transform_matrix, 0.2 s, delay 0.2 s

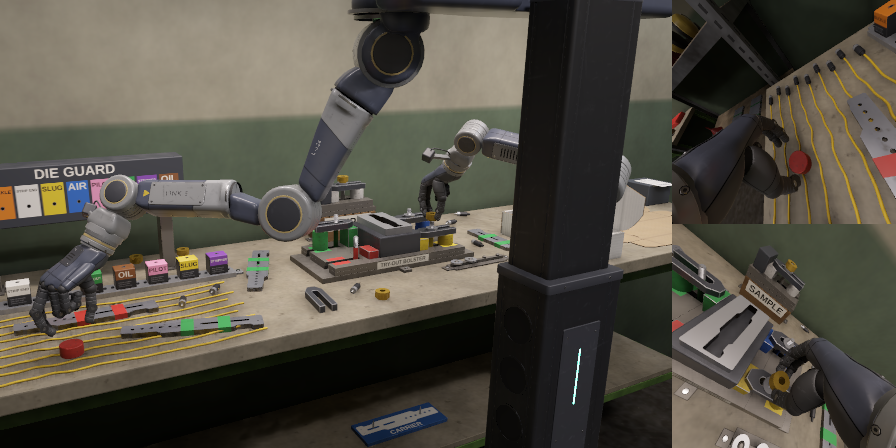R 460 -172 121, 0 0 -100, 100 0 0, 22, tips 15 27 124, 24 65 125, 6 64 126, -10 43 56, -22 41 51. L 310 706 62, 0 0 -100, 26 -97 0, 52, tips 15 -13 124, 23 -80 125, 6 -80 126, -10 -40 66, -21 -39 60. Base. Camera -778 743 518, 86 -44 -27, -46 -89 1
right matrix: -0.002 1.000 0.004 0.460 1.000 0.002 0.000 -0.172 0.000 0.004 -1.000 0.121; gripper: 0.022; thumb: 0.015 0.027 0.124; index: 0.024 0.065 0.125; middle: 0.006 0.064 0.126; ring: -0.010 0.043 0.056; little: -0.022 0.041 0.051
left matrix: 0.965 0.262 -0.002 0.310 0.262 -0.965 0.003 0.706 -0.001 -0.004 -1.000 0.062; gripper: 0.052; thumb: 0.015 -0.013 0.124; index: 0.023 -0.080 0.125; middle: 0.006 -0.080 0.126; ring: -0.010 -0.040 0.066; little: -0.021 -0.039 0.060
base: 0.000 0.000 0.000

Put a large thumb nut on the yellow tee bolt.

right matrix: 0.000 1.000 0.002 0.460 1.000 0.000 0.000 -0.172 0.000 0.002 -1.000 0.118; gripper: 0.007; thumb: 0.017 0.049 0.117; index: 0.022 0.054 0.122; middle: 0.006 0.054 0.121; ring: -0.011 0.043 0.056; little: -0.021 0.041 0.051
left index: 0.023 -0.081 0.125; middle: 0.006 -0.080 0.125; ring: -0.010 -0.041 0.066; little: -0.021 -0.039 0.059
